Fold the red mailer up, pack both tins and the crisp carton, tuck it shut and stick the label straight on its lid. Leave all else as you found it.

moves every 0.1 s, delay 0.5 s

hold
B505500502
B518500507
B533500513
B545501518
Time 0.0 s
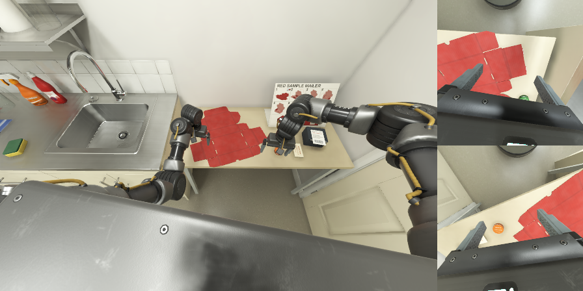C556 R573658345500600500401500517110e614563308 L474665364500600500401500517110e458627291

B549501520
B545501518
B534500512
B516500506
hold
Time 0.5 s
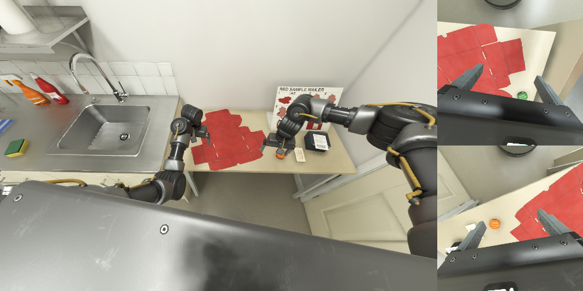C556 R573657345500600501401500517110e614563310 L474664365500600501401500517110e458627293

hold
hold
hold
hold
hold
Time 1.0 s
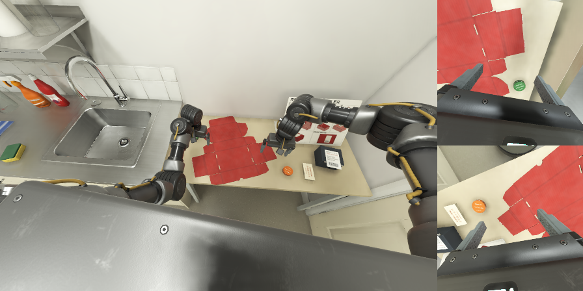C557 R573659342500600499401500517110e614563303 L473666361500600499401500517110e458627285

hold
hold
hold
hold
L500501502
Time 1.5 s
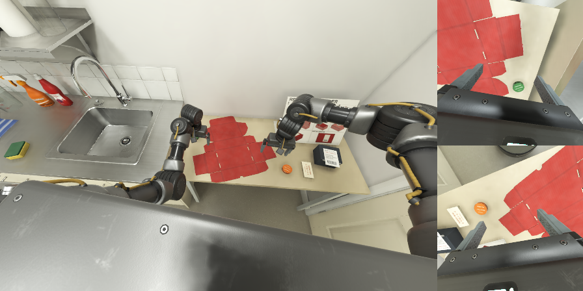C556 R573658344500600500401500517110e614563307 L474665364500600500401500517110e459627290

L502500507501502500500
L505494512505505501500
L508487517509510502500
L512481523513515503500
L518477531516520504500
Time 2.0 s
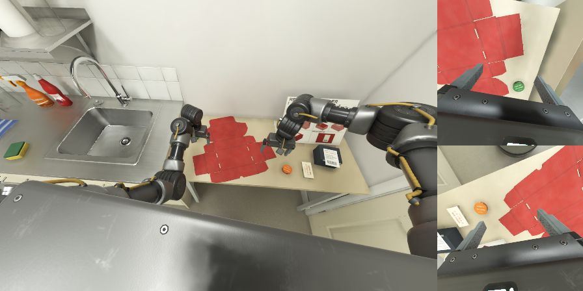C556 R573658345500600500401500517110e614563309 L474665365500600500401500517110e459627292

L525474535518524505500
L530470537520528507500
L536468535522532508500e482490520
L541468530523536510500
L545470522523539511500
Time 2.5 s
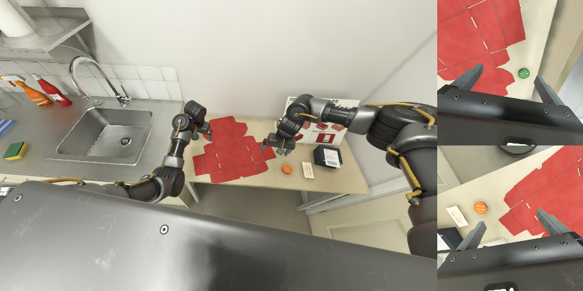C556 R573658345500600500401500517110e614563309 L479658375497598518407491536110e456625296

L547473515523542513500
L546479509521544516500e478481523
L544485503520547519500
L539492496519548521500
L528502489516547522500e474472526
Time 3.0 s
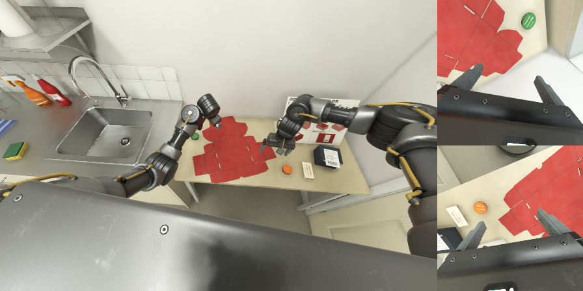C556 R573658345500600500401500517110e614563308 L498642391503585553444457571110e448618307

L515514484512545523500e474470524
L499524483507541523500e474470521
L485532482502537522500e475470518
L473534483499532521500e475471516
L466532484496526518500e478475512
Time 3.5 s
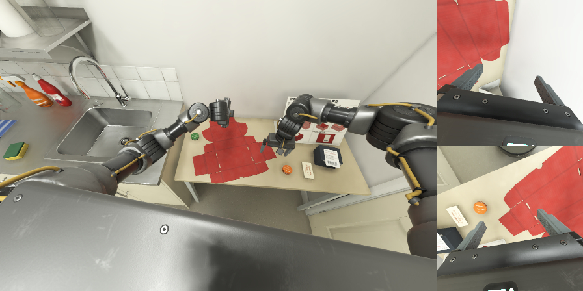C556 R573658345500600500401500517110e614563308 L518637391527569567524428565110e436606320

L463528486495520516500e481478509
L466522488495515513500e485481507
L473516491495511510500e489485505
L482510494496507506500e494491503
L491505497e497496502
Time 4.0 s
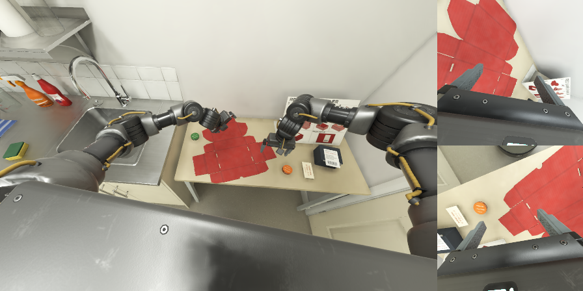C556 R573658345500600500401500517110e614563308 L510651383536579549579446529110e424592328

hold
hold
hold
hold
R497499502500480500495 L502499491498500502494
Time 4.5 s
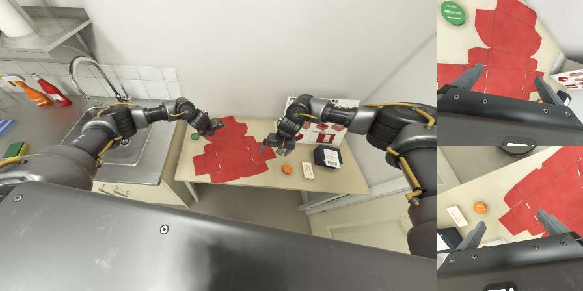C556 R573658345500600500401500517110e614563308 L498659379532587538590460517110e418586330

R494499504500461501490 L503498482495500504487
R493498506500450501500 L505497478494500505500
R494498506501450501489e491488507 L504498479493500505494
R493498506501450501500e492485506 L505498478493500505500
R493499505501450501495e490487507 L505498478493500505494
R493498505501449501500e490488507 L505498477493501505500
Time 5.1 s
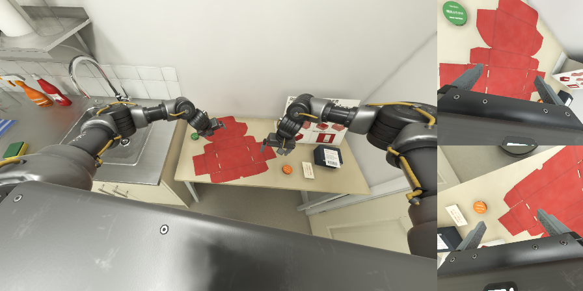C556 R573658345500600500400500499110e613562309 L499659376530588536591462518098e420585331

R493497506501450501495e489489507 L505497479493501505494
R493499505501450501500e489489506 L504499478493500505500e516492506
R493498505501450502495e488488506 L505498478494500505493e516485508
R493498505501450502500e488488506 L505497478494500505500e517484508
R493498506502450501495e487488506 L504497478493500505494e517484507
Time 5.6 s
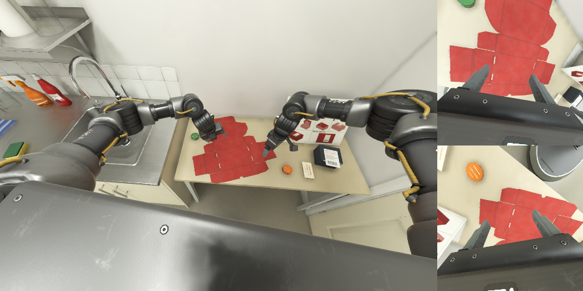C556 R569657348498600500438499422090e608556312 L501658365523594525593472522085e427583333

R493499506502450501500e488490505 L504498478493500505500e518485506
R493498505502450502495e491495504 L504497478493500505494e518484506
R493498505502450502500e494500502 L505497478493501505500e519485505
R493498505503450501495e493500502 L504497480494501504500e517484505
R493499506503450501500e491500503 L503498486496500503500
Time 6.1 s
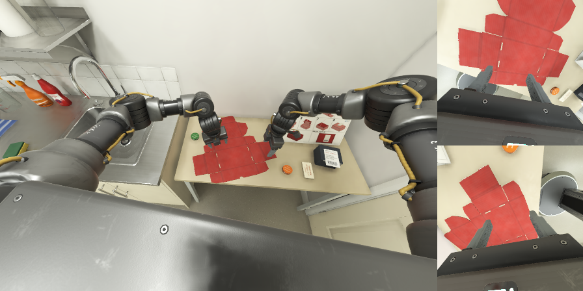C556 R565656351496600499522500402075e602550316 L503657354515598514595482524066e435577337

R493499505503450502495e493499503 L501499494498500501500
R492498505503449502500e494501503
R493498505503453501500e496504501
R495498504502469501500e498504500
Re500503500
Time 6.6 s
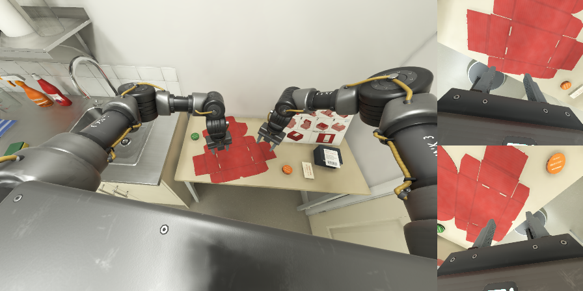C556 R562656354495600499589504455065e597548317 L505655343507600503597493525060e443570339

hold
hold
hold
R500502500 L499501500
R500506500e500507500 L500506500e501505500
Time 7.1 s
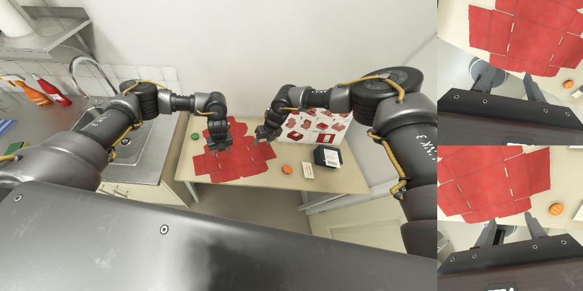C556 R559655356493600498597507525060e595550318 L506655343507600502597493525060e444570339

R500513500e500514500 L500513500e501513500
R500520500e500520500 L501520500e501520500
R500525500e499524500 L500525500e500524500
R500528500e499527500 L500528500e501526499
R500526500e499526500 L499526500e500525499
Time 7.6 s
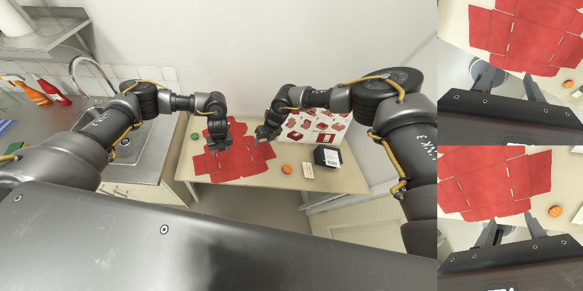C556 R559655356493600498597507525060e595550318 L506655343507600502597493525060e444570339

R500521500e500521500 L500521500e500521500
R500519499e500520500 L500520500e500520500
R500519499e500519500 L500519500e500519500
R500519500e500519500 L500518500e500519500
R500520500e500520500 L500519500e500520500
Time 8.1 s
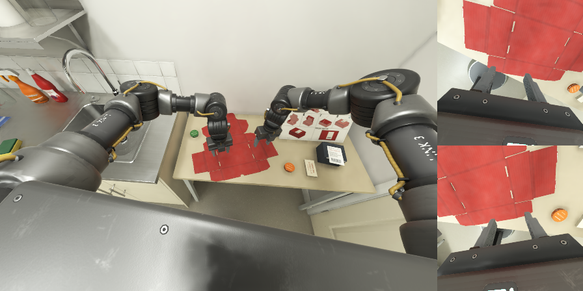C556 R559657356493600498597507525060e595552317 L506657343506600502597493525060e444572339

R500519500e500520500 L500520500e500520500
R500518500e500519500 L500518500e500519500
R500518500e500519500 L500518500e500518500
R500517500e500518500 L500517499e500517501
R500518499e500519500 L500519500e500519501
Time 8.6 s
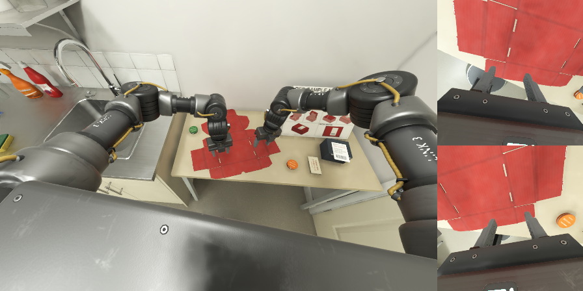C556 R559657356493600498597507525060e595552318 L506657343507600502597493525060e444572339

R500517500e501518500 L500517500e500519501
R500513500e501514500 L500513500e500516501
hold
hold
hold
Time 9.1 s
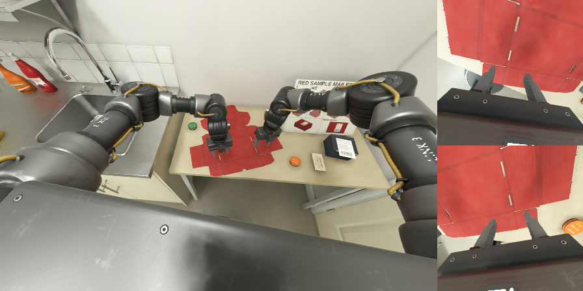C556 R559657356493600498597507525060e595552318 L506657343507600502597493525060e444572339

R500501499
hold
hold
R499521503 L499520502e503503499
R499539505 L498538504e505512496
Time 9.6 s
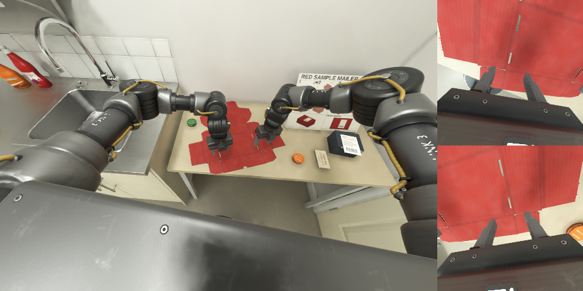C556 R559655356493600498597507525060e595549318 L506655343507600502597493525060e444570339

R498541505e484536500 L497539504e505517495
R499527504500499500500e491528498 L499527503
R500514501 L500513500
L500508499
hold
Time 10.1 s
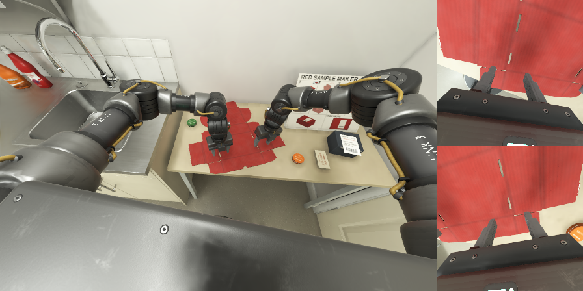C556 R559660357493600498597507525060e592556318 L506660343506600502597493525060e445572339

hold
R500506500 L500506499499500499500
R500504499 L500504499
R499503495499502502500 L499503498499502499500
R498503491499504501500 L496503497499504498500
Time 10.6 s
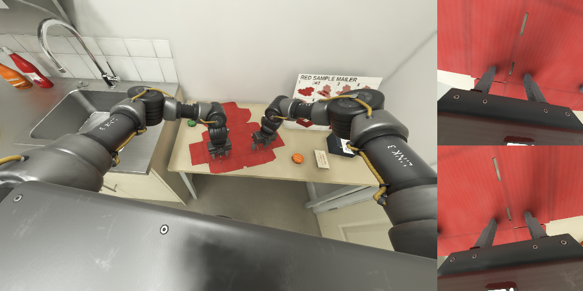C556 R559668359494600499597506525060e590562319 L505668345506600503597494525060e447575339

R496504485499505501500 L493503496500505499500
R494504482499506501500 L491504495500506499500
R493504480499507502500 L490504495500507499500
R492504479498508502500 L490504496500507499500
R492504478498508502500 L489504496500507500500
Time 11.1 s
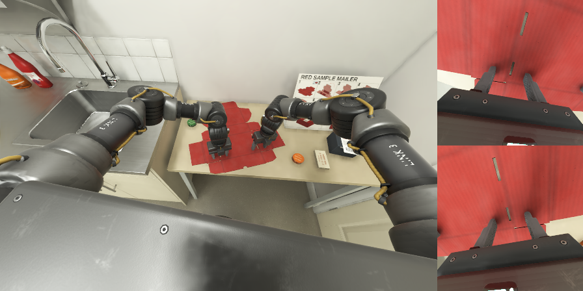C556 R558668357494600499597506524060e591561317 L505668344505600502597495523060e446574338

R491504478499508501500 L489504495500508500500
R491504477499509501500 L489504495499508499500
R491504478499509502500 L490504496499508499500
R492504480498508502500 L491504496500507499500
R492504481498507502500 L492504497500507500500
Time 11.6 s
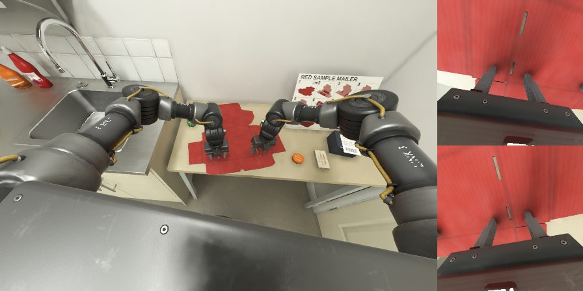C556 R556668350494600500599506513060e596562316 L501668342506600501599494512060e441574339

R493504483499506502500 L493504497500506500500
R493504486499505502500 L493504498500505499500
R495503491 L495503498
R499501493 L495501497
R508492486499501501500 L487492490499500500500
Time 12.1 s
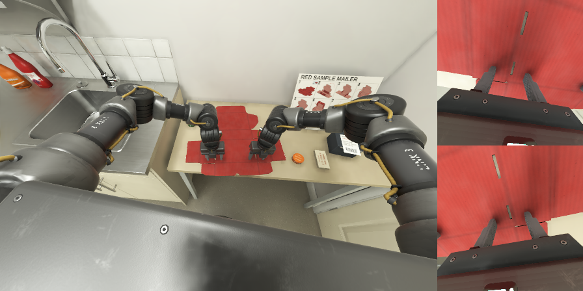C556 R552668340494600501600506500060e600564315 L497668340506600500600494499060e438573339

R519483475 L476483480
R528483465 L467483470
R531491460 L463492465
R522499471 L474499475
L489500490
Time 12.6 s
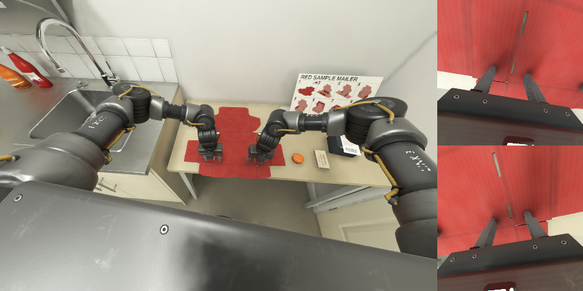C556 R551667335494600501600506495060e603564313 L495667338507600500600493493060e434572338

R501501500
hold
hold
R501509503500498500500e496503502 L504510499500499500500
R501518506500497500500 L508519498500497500500
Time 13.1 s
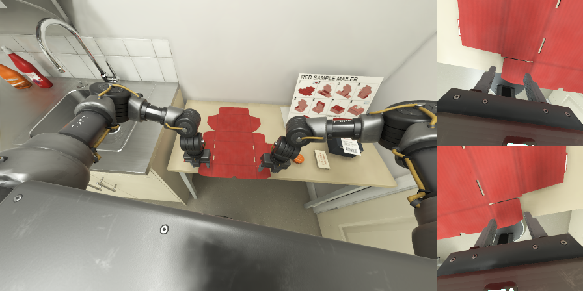C556 R563662321493600501600507494060e618561307 L481662326507600500600493494060e421571337

R501519506 L507519499e509511498
R499512503 L505512500
R496505501 L504505500
R493503499 L506503499
R491502500 L509502499
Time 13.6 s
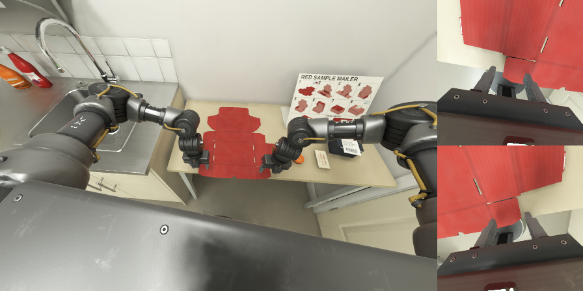C556 R563664322493600500600507495060e617562307 L482665326507600499600493495060e423574337

R491502500 L510502499
R493500500 L508500500
R495498500500500503500 L505498500500500497500
R497495500501500503500 L503495500502500497500
R496491500503500503500 L504491499503500496500
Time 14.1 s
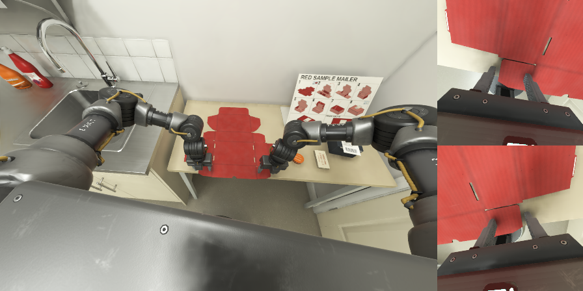C556 R563669323495600500600505497061e614565308 L484669326505600500600495496061e426575337

R495488500506500503500 L505488499506499496500
R493486500508501503500 L506485499508499496500
R491483500510501505500 L509483499509499495500
R488481500511501506500 L512482499510499494500
R484481500512502506500 L515482499511499492500
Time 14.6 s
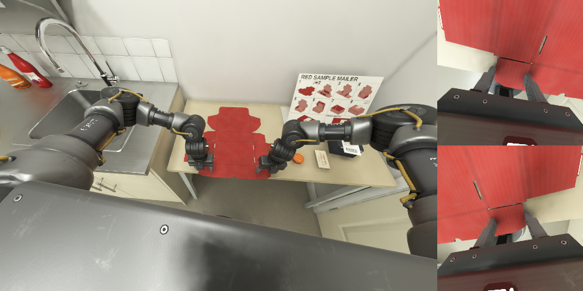C556 R561667322493600501600507496061e615564307 L485667325506600501600494496061e426574336

R481482501512502507491 L519482499511498491491
R477486501509501509500 L523485499507498491500
R475491501504500510480 L526490499503499491481
R469498502500500512500e499507499 L531498499500500489500
R467508502498500512489 L534507499498500488489
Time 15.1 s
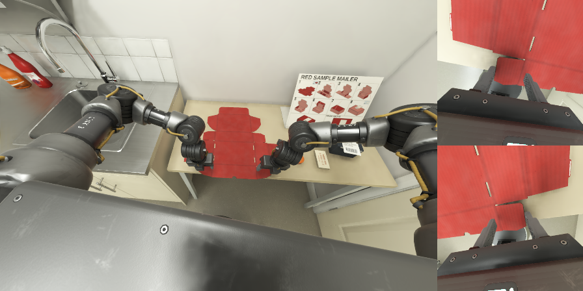C556 R559660323489598517599512496061e621561305 L487660325512598516599489496062e427571338

R467516502498500512500 L533516499497500488500
R472524502498500512500 L529524499497500489500
R478531501499500510500 L523531499498500490500e482537486
R478523503500500510500 L523524501499500490500
R483515500501500508500 L515516498500500491500
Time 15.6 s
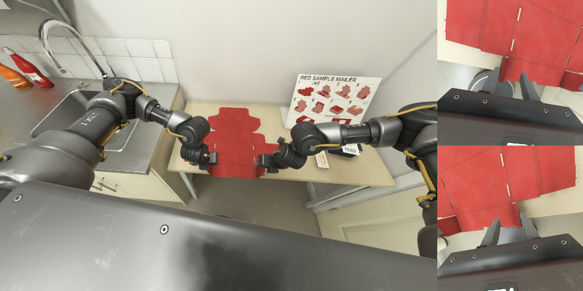C556 R550651325480594528597522497035e620560307 L497651327522594527597478496035e432570341

R489512498501500506500 L509512497500500493500
R495508499 L504508499
R499502501 L502502501
R505487501500500497500 L497487501500500503500
R512472500500500493500 L489472500500500507500
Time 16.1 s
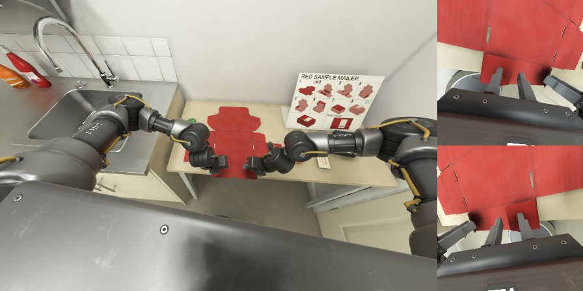C556 R536660323464589526592538497032e620573301 L510660324537590524593463497033e427583333

R528465499500500492500e508460507 L472465501501500508500
R544468500499500492506 L456468505500500509505
R551477512494499491500 L449477518496501510500
R549485528490498490513 L453485534492502511508
R540495544489497490500 L463495547490502511500e473471501
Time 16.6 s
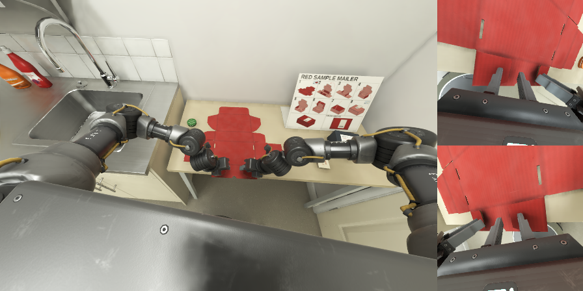C556 R536659323463589527592539497032e620571302 L511659324539589524592461497033e428581334

R530502552489497491507 L474502554490502510507e490479502
R520509556490498492500 L485509558491502509500e506488504
R513513556492499493507 L493512558493501508507e520494506
R509515556494499493500 L497515557494501507500e533498508
R508517554494500493500e437507526 L498516555495501507500
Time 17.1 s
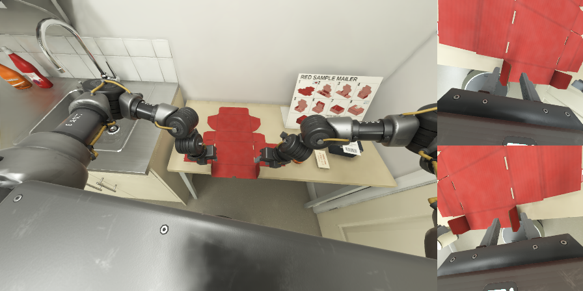C556 R557647331477595519597524496045e626553303 L490647333524595517597476497045e415564338

R505523547496500495500e436516522 L499523547497501505500
R502532538498500497500e437528515 L501531538499500503500
R500531526 L501530526
R499517514 L502517513
R500505504501500499500
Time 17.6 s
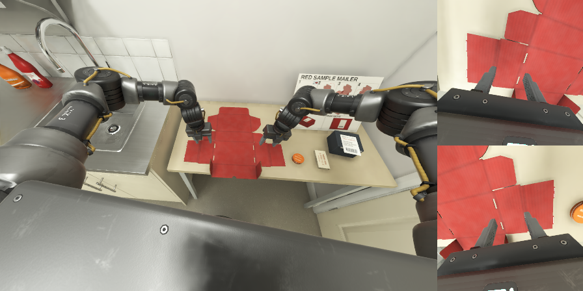C556 R565653359489599503599511497059e602553315 L484653362511599502599489496059e426561340

L500500499
L500500499500500500500
hold
hold
L500500500
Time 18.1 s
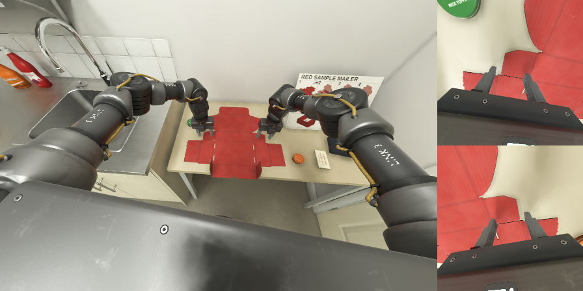C556 R566664373492600499600508496059e581563318 L484664376507600500600493496059e439566340

hold
R499503499 L501503500
R498510500 L502510501
R498515501e487518497 L504515501
R498513501e487517497 L503513501
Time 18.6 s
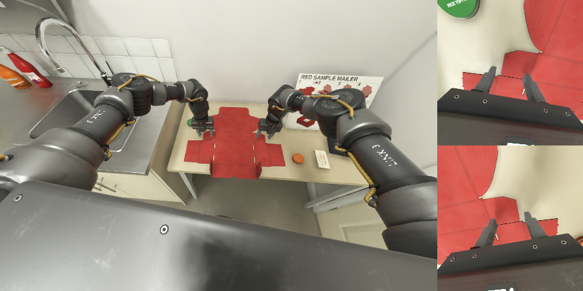C556 R566664373493600500600507496059e582563318 L484664376507600500600493496059e439566340

R498508500e491511498 L503508501
R495503500e493504500 L504503500
R493503500 L507503499
R491503501 L509502499
R492501501 L509501499
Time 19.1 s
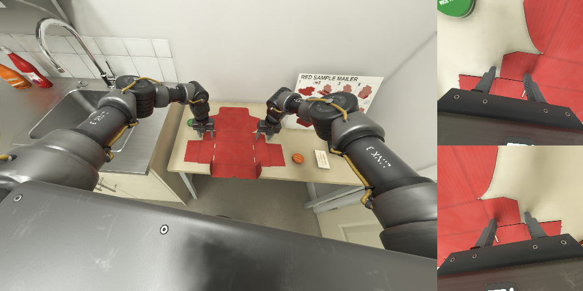C556 R565668373493600500600507496059e578568318 L485668376507600500600493496059e442569340

R494500500 L506500500
R497498500 L504497500
R496494499502500502500 L504494500502500497500
R496491499505500503500 L505490499505500496500
R494487500507500503500 L506487499507500496500
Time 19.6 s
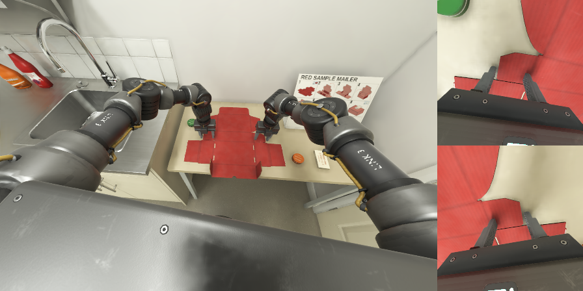C556 R564669374494600500600506496059e575569318 L487669377506600500600494496059e445569340

R492484501509500504500 L509484499508500496500
R489481501510501505500 L511482499509499494500
R486481501511501506500 L514481499511499493500
R482481501513501507500 L518481499512498492500
R478483501511501508492 L522483499510499491492
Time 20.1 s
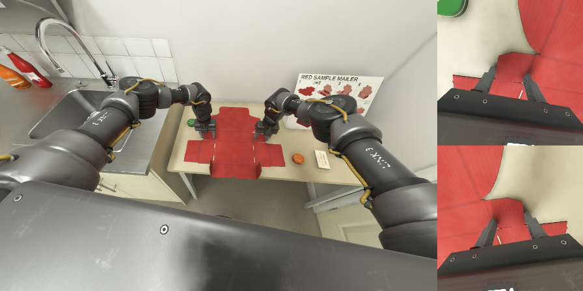C556 R563666373493600504600507496059e585565318 L488666376508600504600492496059e439568340

R475487501506501509500 L524487498505499490500
R471494501502500511486 L527493498501500489482
R469503501500499511500 L531502498498500489500
R468512501499499512490 L533511498497501489489
R469521501498499512500 L533520498497501489500
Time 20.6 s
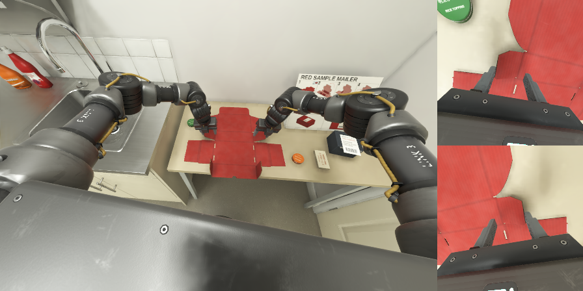C556 R560657374488596523599513496060e602559315 L491657377514596523599487496060e430564341

R475528501498500511500 L526528499498500490500
R480532502499500509500 L520534499498500491500
R480519503500500508500 L521520501499500491500
R486514499501500507500 L513514497500500493500
R491510498501500505500 L507509497501500495500
